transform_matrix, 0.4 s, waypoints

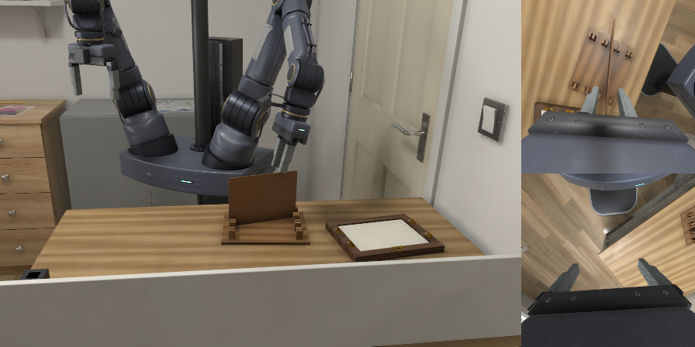R 369 -77 309, 0 0 -100, 0 100 0, 110. L 279 400 157, 18 -19 -97, -72 -69 0, 34. Base. Camera 1299 786 547, -86 -37 -35, -40 92 2
right matrix: -1.000 0.000 -0.002 0.369 0.000 1.000 -0.001 -0.077 0.002 -0.001 -1.000 0.309; gripper: 0.110
left matrix: 0.666 -0.724 0.178 0.279 -0.699 -0.690 -0.187 0.400 0.258 0.000 -0.966 0.157; gripper: 0.034
base: 0.000 0.000 0.000

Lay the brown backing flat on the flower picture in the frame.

right matrix: -1.000 0.000 -0.001 0.369 0.000 1.000 -0.001 -0.077 0.001 -0.001 -1.000 0.308
left matrix: 0.666 -0.724 0.178 0.283 -0.700 -0.690 -0.186 0.396 0.258 -0.001 -0.966 0.132
